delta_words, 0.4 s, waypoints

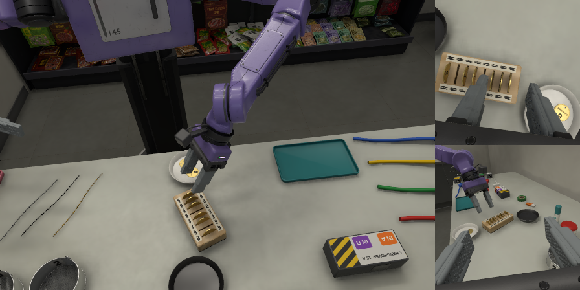R -455 444 409, 95 18 -24, -22 -12 -97, 94. L -84 588 421, -44 87 -24, -47 1 88, 51. Camera 692, -3 75 66, 100 5 0

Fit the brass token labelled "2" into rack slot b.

R up 1 away 1 tipaway 0 L right 42 up 65 away 63 tipaway 0 open 43
